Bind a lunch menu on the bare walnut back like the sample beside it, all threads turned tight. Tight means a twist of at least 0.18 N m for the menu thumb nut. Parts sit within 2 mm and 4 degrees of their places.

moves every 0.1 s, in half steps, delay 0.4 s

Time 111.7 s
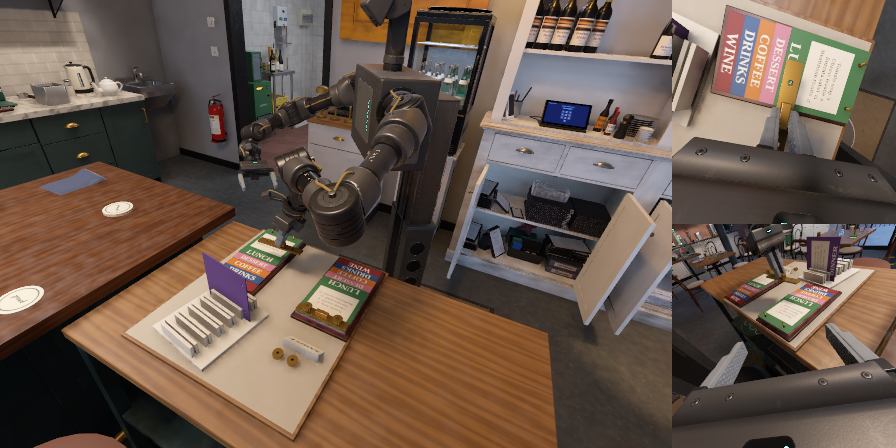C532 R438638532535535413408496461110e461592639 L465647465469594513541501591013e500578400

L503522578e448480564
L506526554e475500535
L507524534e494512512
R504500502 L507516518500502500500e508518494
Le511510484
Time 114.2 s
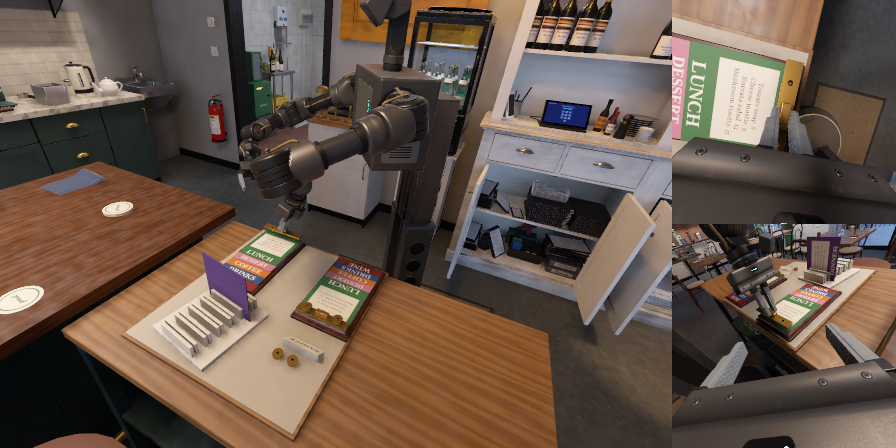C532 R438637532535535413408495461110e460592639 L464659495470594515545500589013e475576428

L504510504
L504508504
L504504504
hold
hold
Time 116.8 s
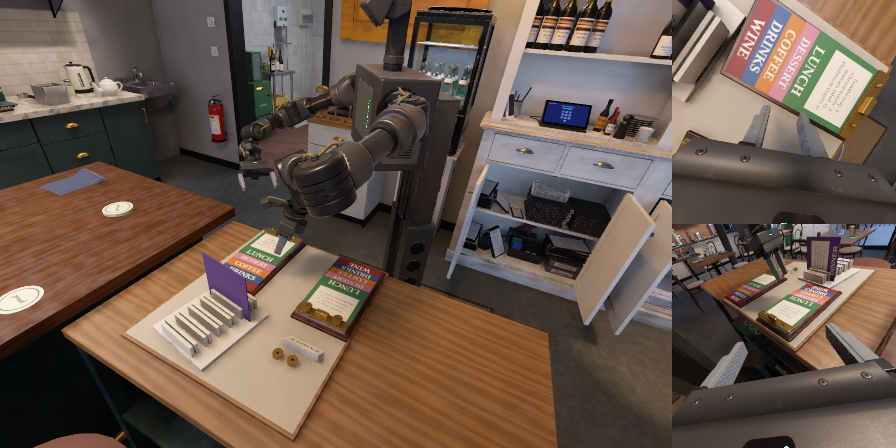C532 R438638532535535413408495461110e461592639 L469649445467594504509499600038e512563389

L520510389500474502500
L520512391500476502500
L520512389498476500500
L518514391498476500500
L518520393498476500500
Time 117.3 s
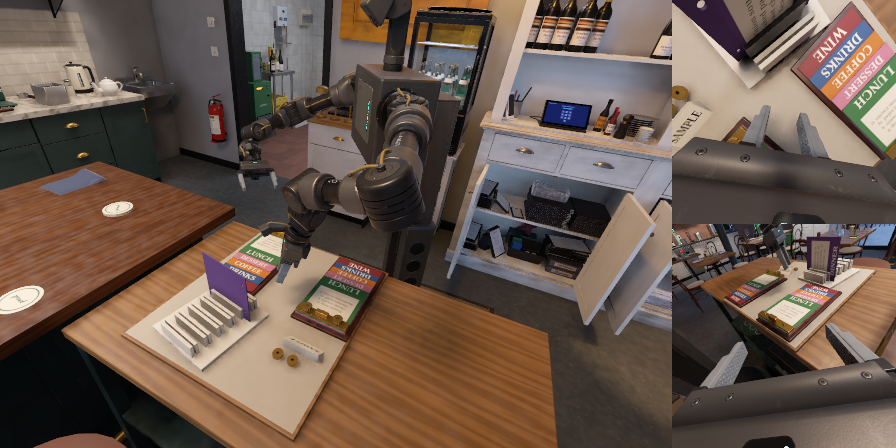C532 R438637532535535413408495461110e461592639 L472651418467594497489500599038e539560380

L516526401500478502500
L513528415500482502500
L509530436498486500500
L504530460498490500500
L499524480
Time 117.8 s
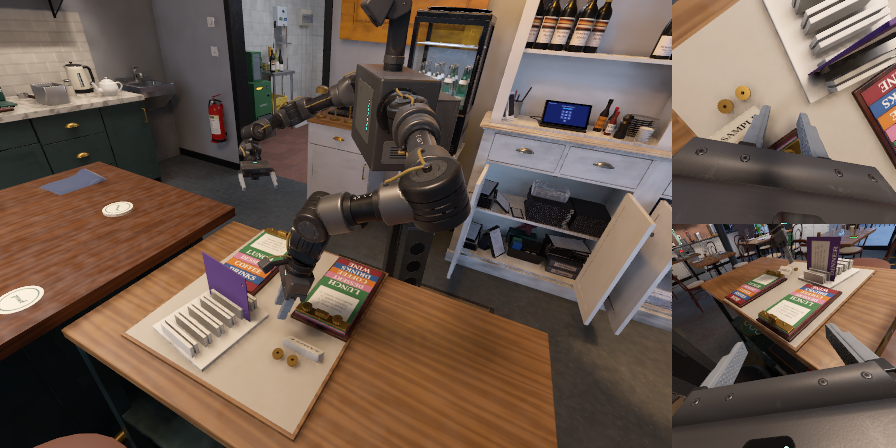C532 R438637532535535413408495461110e461592639 L477655390468594489469500595038e552558378

L500514494
hold
hold
hold
L500514500500498500500e464510503
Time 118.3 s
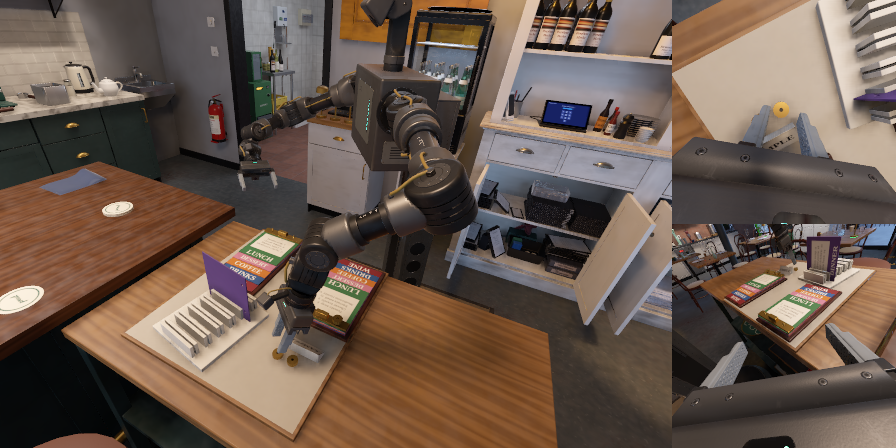C532 R438638532535535413408495461110e461592639 L477662376469594486460500592038e552559378

L496530498e458514504
L494538498
L496536500
L498522502
hold
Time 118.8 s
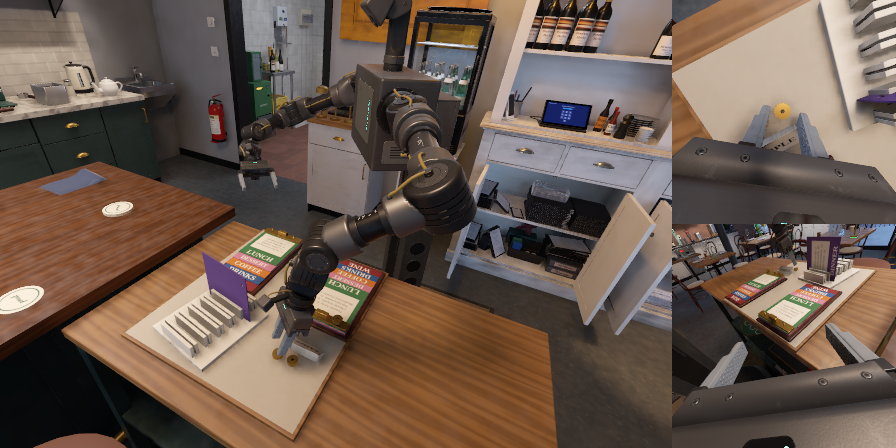C532 R438637532535535413408495461110e461592639 L477664376469594486460500591038e550560378

hold
L504500504500500500462
hold
hold
hold
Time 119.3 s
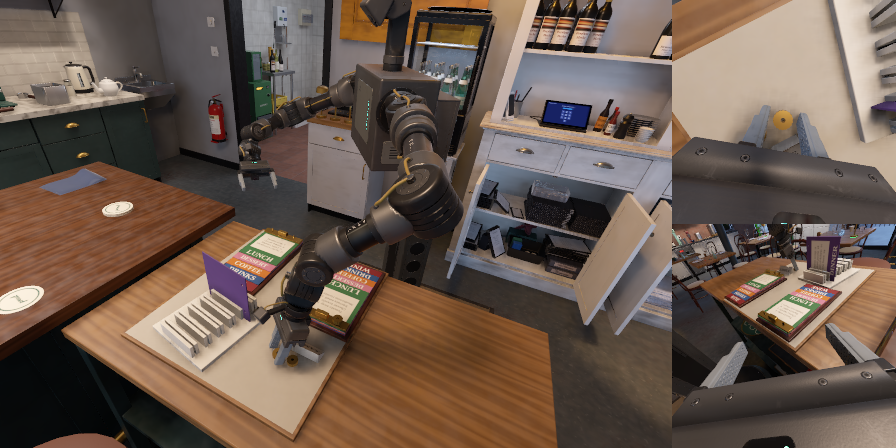C532 R438637532535535413408495461110e461592639 L476670376469594486460500591038e547562379

hold
hold
L502482502
L502460504
L496440510500502500500
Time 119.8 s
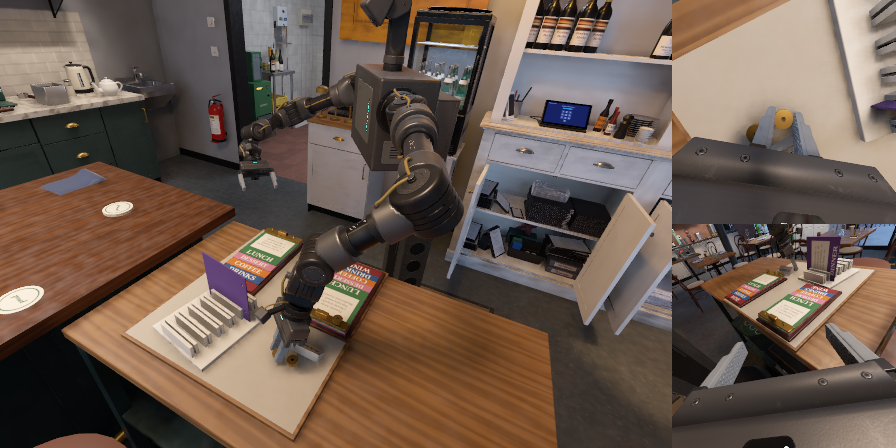C532 R438638532535535413408495461110e461592639 L476670376469594486460500591024e547562379

L493430524500508500500
L488432551498514500500
L487442579500518500500
L486456603500522498500
L486470613500526498500
L489482621500526498500
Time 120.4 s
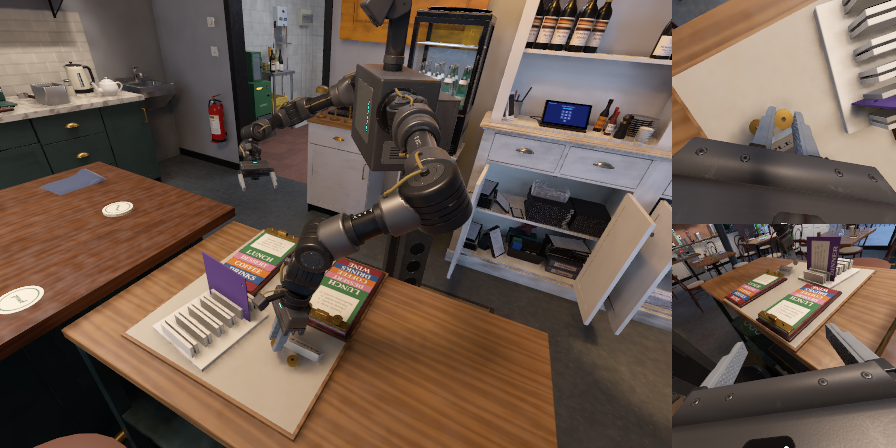C532 R438637532535535413408495461110e461592639 L475658378468594487463500593024e551558378

L491490618502526498500e430504509
L493494620502526498500
L493496620500526498500
L495498622500524498500
L495500622502524498500
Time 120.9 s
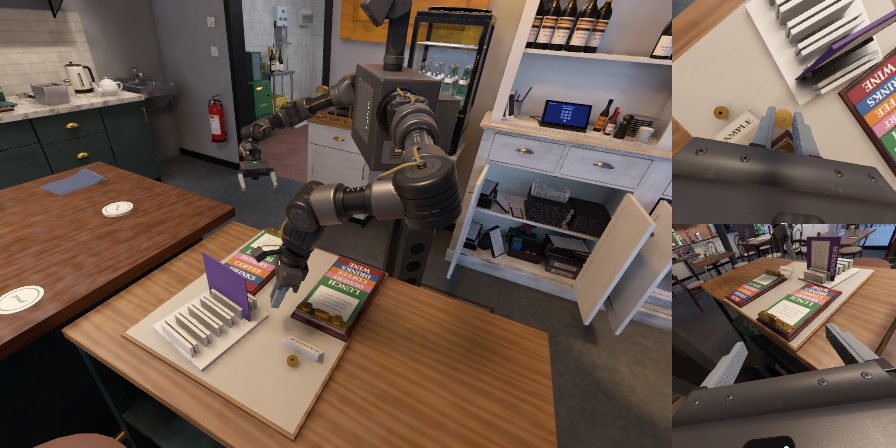C532 R438638532535535413408495461110e461592639 L471649404467594493482501598024e542558379

L497502624502524498500
L497504624500526498500
L497506624500526498500e394516552
L497506624502526498500e398514564
L499508622502524500500e407516568
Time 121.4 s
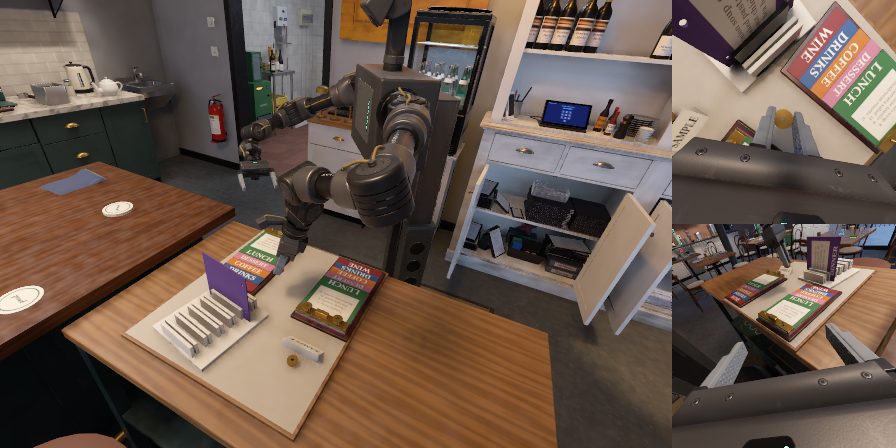C532 R438638532535535413408495461110e461592639 L470648433468595501504500600024e520561385

L501510622500524500500
L507512620500524500500
L513512616500524500500
L518514601500520502500
L523518583500516504500
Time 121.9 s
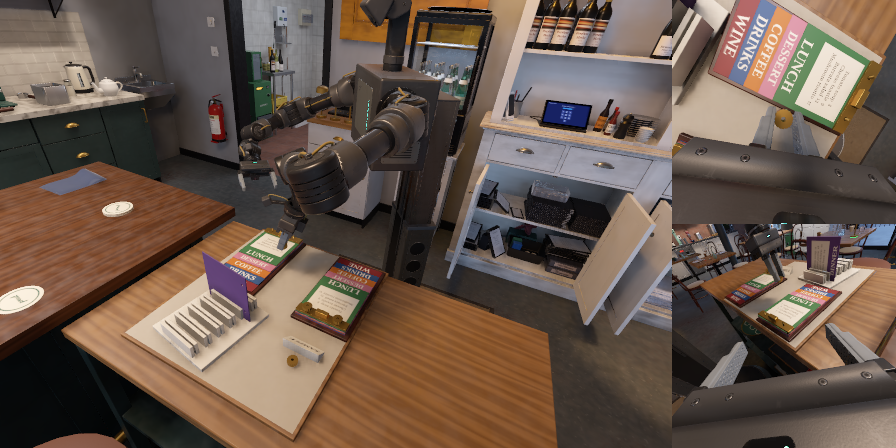C532 R438638532535535413408495461110e461592639 L468650466470595510528499596024e492566403

L524520557500510504500
L523520535500506504500
R504500502 L515512519
hold
hold
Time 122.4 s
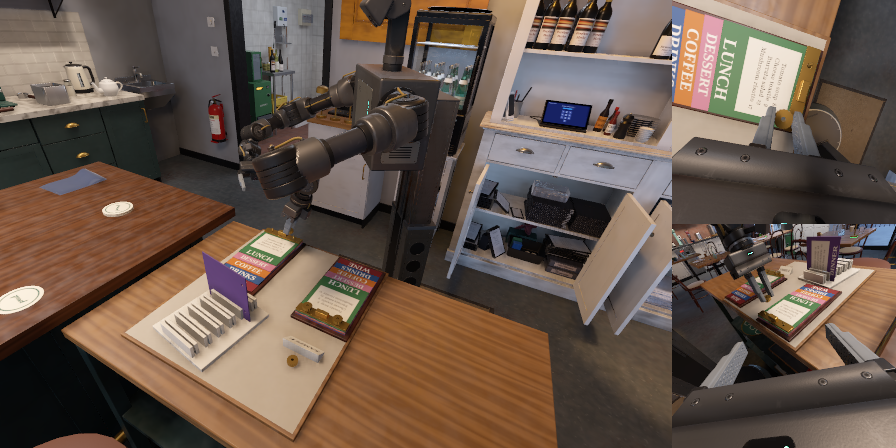C532 R438638532535535413408495461110e460592639 L471654488470594515542500591024e477573424

hold
hold
L504504506
L504510504
L504512502
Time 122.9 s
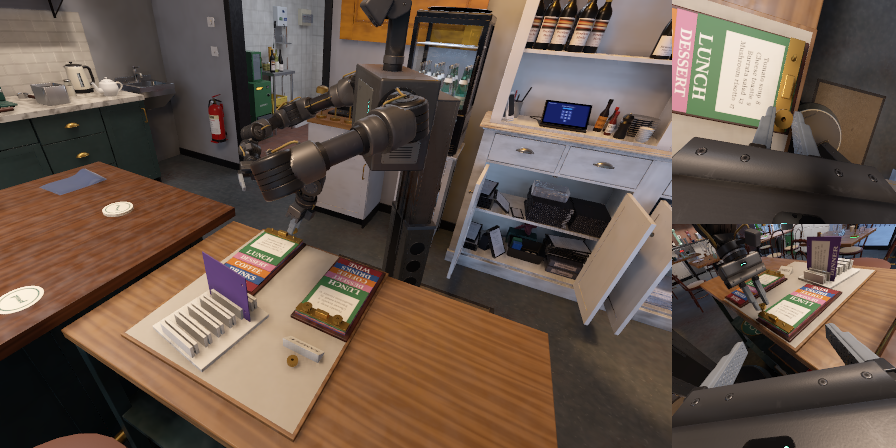C532 R438637532535535413408495461110e460592639 L473656490469594515544500590024e476575427

L504508502
L504504504498502500500
hold
L506500506
hold
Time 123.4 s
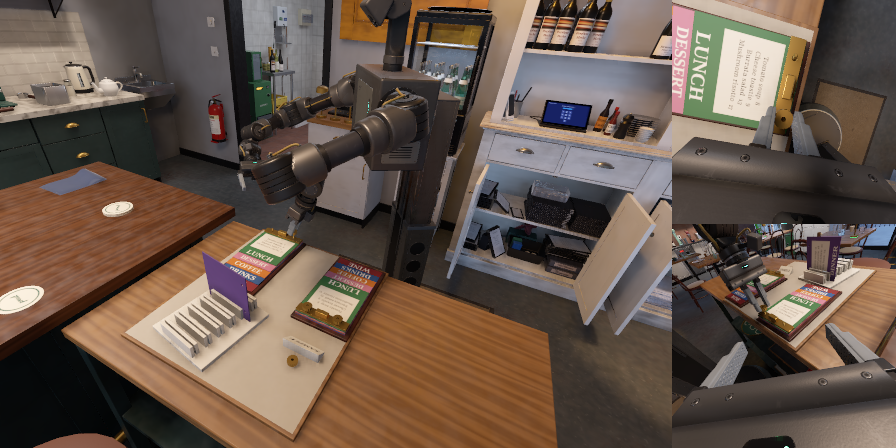C532 R438637532535535413408495461110e460592639 L473658490469594515544500590024e477577426

R504502500
L506500502
hold
R502500502 L506504504
R502500506 L504506508
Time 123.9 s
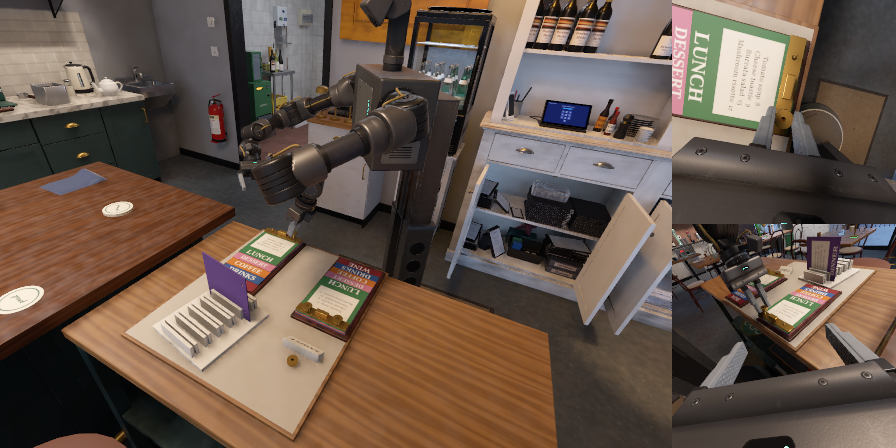C532 R438638532535535413408495461110e460592639 L473658490469594515545501589024e477577426

L504508508
L504508506
R504500500 L506508502
L506506502
R504500502 L504504504
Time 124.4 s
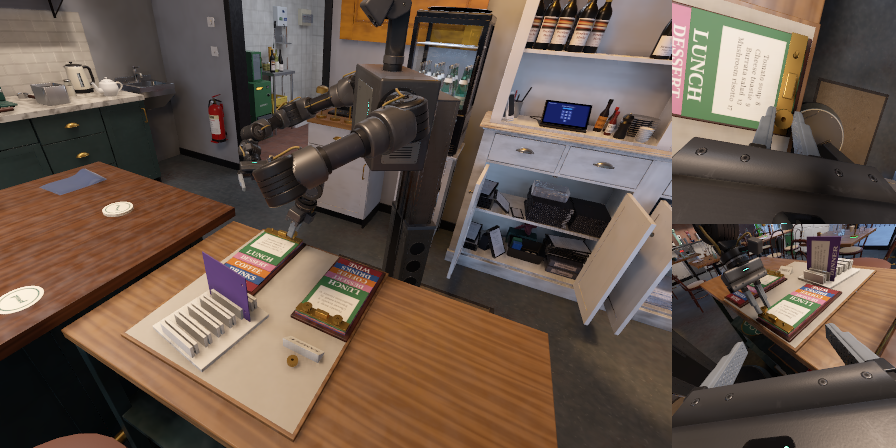C532 R438638532535535413408495461110e460592639 L473660490469594515545500589024e478578426

R502502504 L504502506
hold
hold
hold
L504500506500500500510
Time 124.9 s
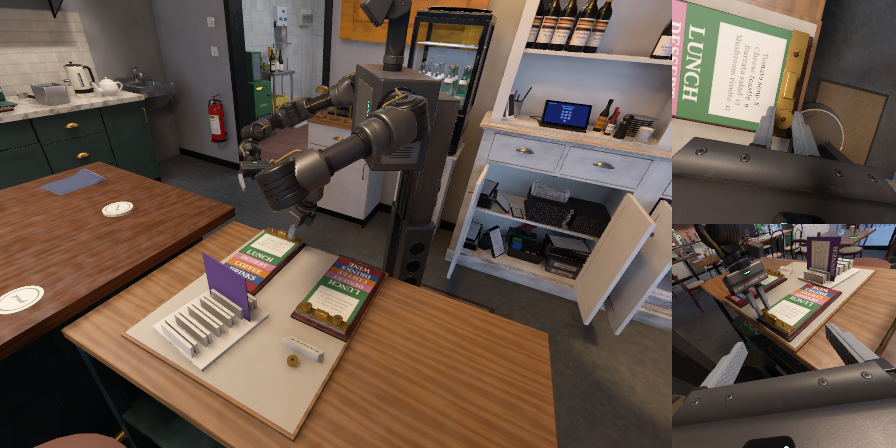C532 R438638532535535413408495461110e460592639 L473661490469594515545500589024e479580425

L504500506500500500506
hold
hold
L504502504496500490500
R504500502 L506504502487500472500e477462517
L506502502480500461500e458436542
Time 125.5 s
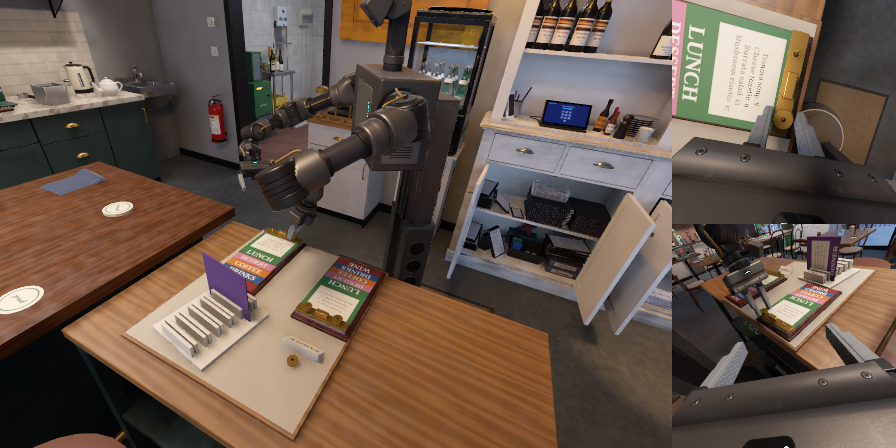C532 R438638532535535413408495461110e460592639 L473661490469594515545500589030e479580425

L506500502476500455500e456434550
R502502504500500500500 L506500504483476463500e468444541
L506500504493432478500
L504500500498400494500e502494494
L506500498500386500500
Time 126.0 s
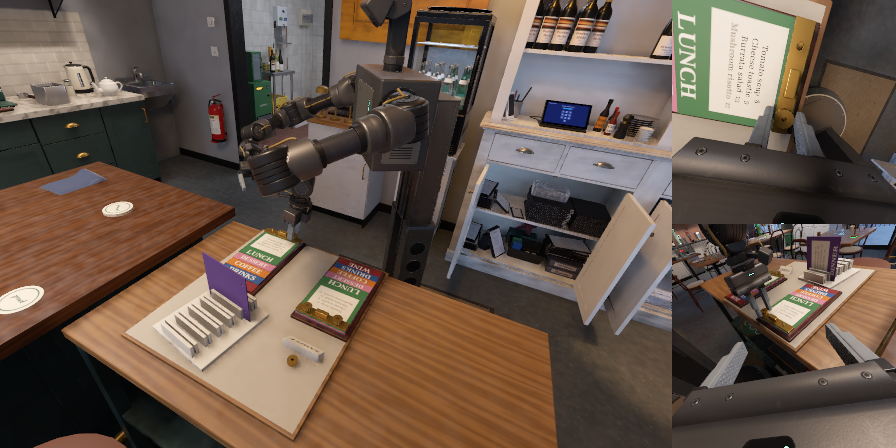C532 R438637532535535413408495461110e460592639 L473662490492600504545500589030e471570434

R504498500 L504500500500386500500
L502500504500384500500e502490492
R502502508 L500502506500384500500
L500500508498386500500e504498490
L502500506498384500500e507508484
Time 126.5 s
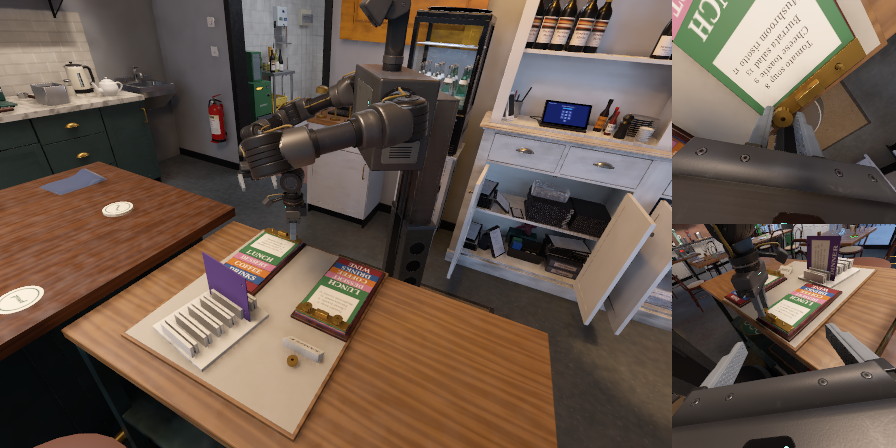C532 R438637532535536414408496461110e460592638 L474662489500600500469500595030e469568436

L502500502500386500500
R502500498 L504502500500386500500e507502484
L502502500500386500500e502486490
L500500502500384500500
L502500504500384500500
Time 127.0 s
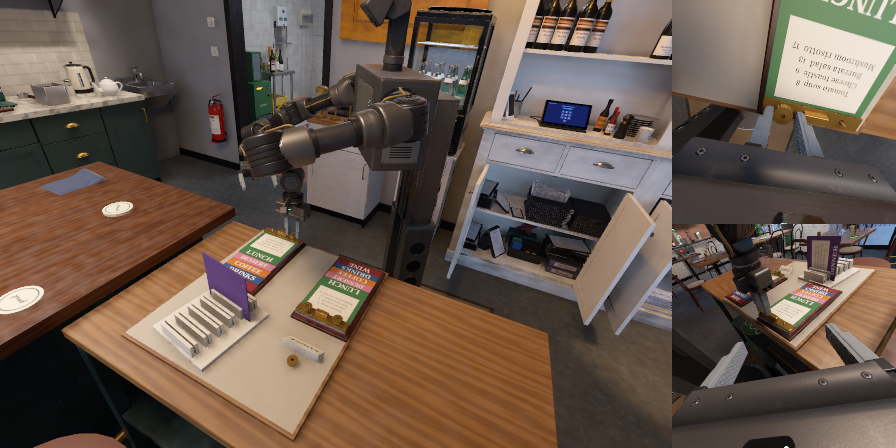C532 R438638533535535413408496461110e460592639 L474662490500600500403500525029e469568437

R504502506 L504500506500384500500e509512484
L504500504498386500500
L502500502500408500470
L502502502500446500500
L504502502500508498500
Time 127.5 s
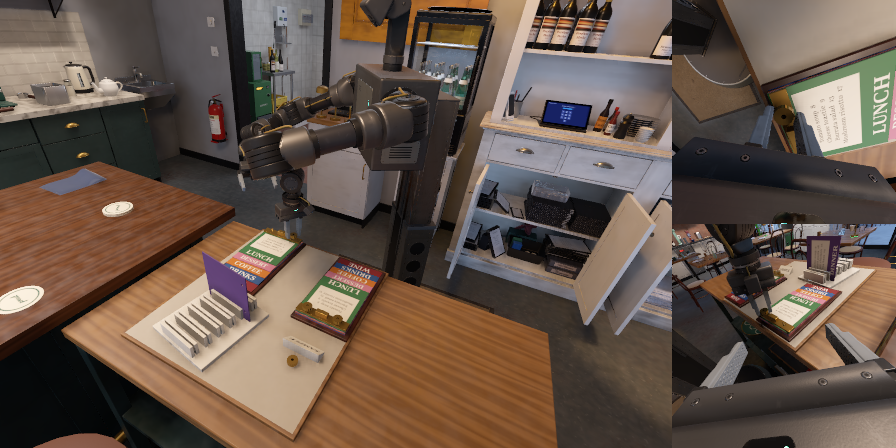C532 R438638532535536413408496461110e460592639 L474662490500600501426500432030e469568437

L504502502500570500500e504492492
L504504502500610500500
L504504502498624500500
L502504500498628500500e500488494
L502504500500628500500
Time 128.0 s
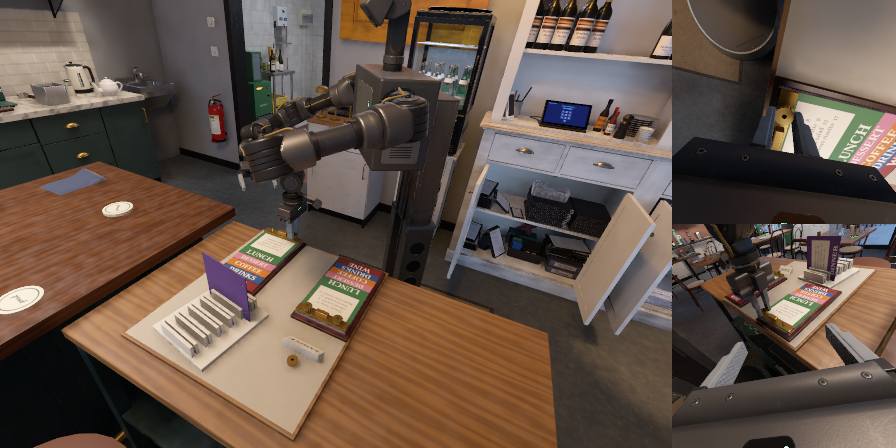C532 R438637532535536413408495461110e460592639 L474662490500600501435501424024e469569437

L502504500500628500500e500484494
L500504500500630502500
L500504500500628502500
L500504500500628502500e500484496
L498504500500628502500
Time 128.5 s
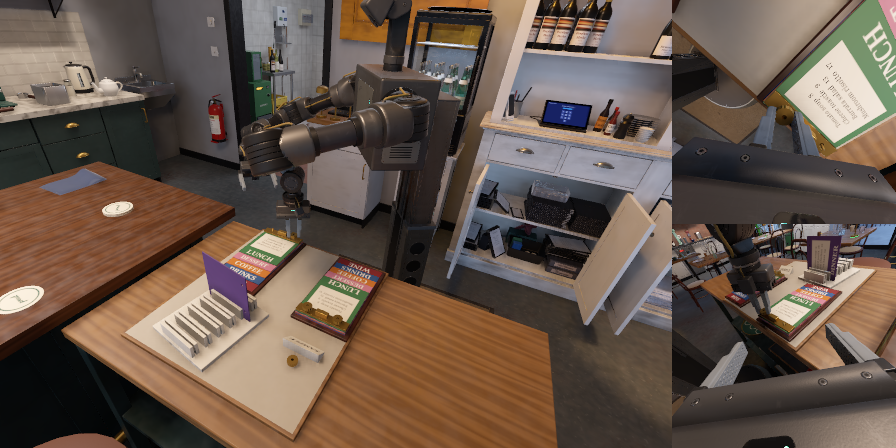C532 R438637532535536413408495461110e460592639 L474662490501600501401501511023e468565438

L498504502500628502500
L498504502500628502500
L496504502500628502500
L496504502500628502500e500488498
L496504504500628502500
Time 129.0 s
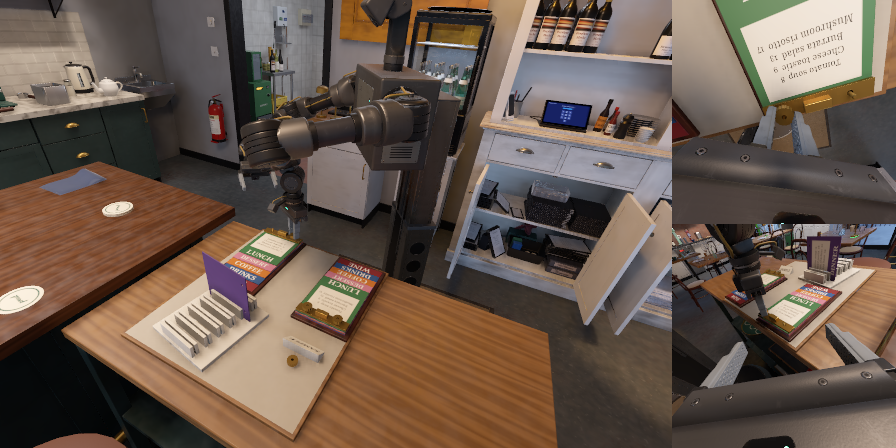C532 R438637532535536413408495461110e460592639 L474662490501600500465500594023e467562440

L496504504502626502500
L498504506502626502500e500482496
L498504506502628502500
L498504506500630500500
L498504506500628500500e505506484
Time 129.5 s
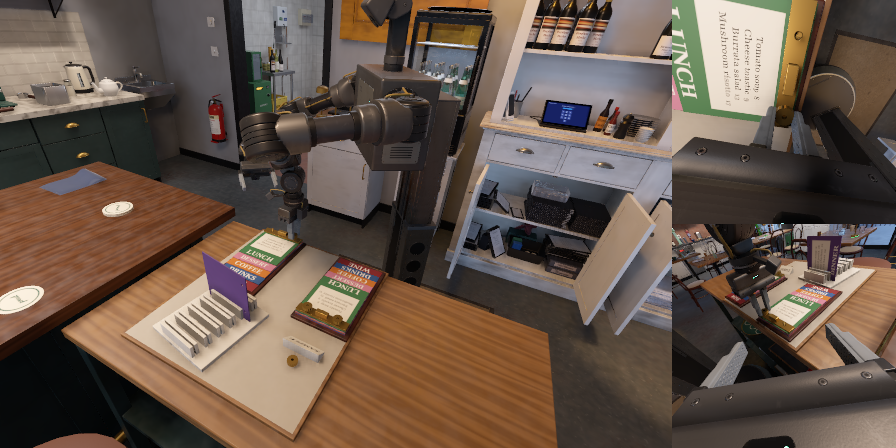C532 R438637532535536413408495461110e460592639 L474662489501600499574500567023e466559442

L500504506500628500500
L500504506500628500500
L500504506500630500500
L502504506500602500500
L502504506500556500500
